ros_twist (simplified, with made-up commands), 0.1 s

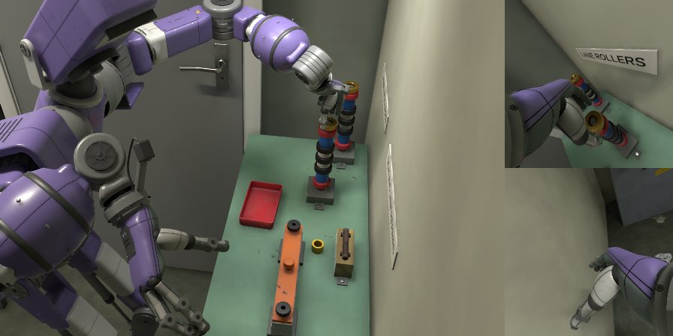R 397 -376 1258, 85 7 -52, -7 -97 -25, 96, tips 15 -12 123, 21 106 124, 4 106 125, -13 107 122. L 545 342 1045, 0 -1 -100, -36 -93 1, 62, tips 16 -8 124, 23 -86 126, 6 -86 125, -10 -40 65. Base. Camera 519 -823 1852, -11 75 -65, 99 15 0

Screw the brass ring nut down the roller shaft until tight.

right_twist: {linear: {x: 0.000, y: 0.000, z: 0.000}, angular: {x: 0.00, y: 0.00, z: 0.00}}
right_gripper: {position: 0.096}
right_thumb: {thumb_x: 0.000, thumb_y: 0.000, thumb_z: 0.000}
right_index: {index_x: 0.000, index_y: 0.000, index_z: 0.000}
right_middle: {middle_x: 0.000, middle_y: 0.000, middle_z: 0.000}
right_ring: {ring_x: 0.000, ring_y: 0.000, ring_z: 0.000}
left_twist: {linear: {x: -0.059, y: -0.047, z: 0.113}, angular: {x: -0.12, y: -0.27, z: -0.16}}
left_gripper: {position: 0.080}
left_thumb: {thumb_x: 0.000, thumb_y: 0.000, thumb_z: 0.000}
left_index: {index_x: 0.000, index_y: 0.000, index_z: 0.000}
left_middle: {middle_x: 0.000, middle_y: 0.000, middle_z: 0.000}
left_ring: {ring_x: 0.000, ring_y: 0.000, ring_z: 0.000}
cmd_vel: {linear: {x: 0.000, y: 0.000}, angular: {z: 0.00}}
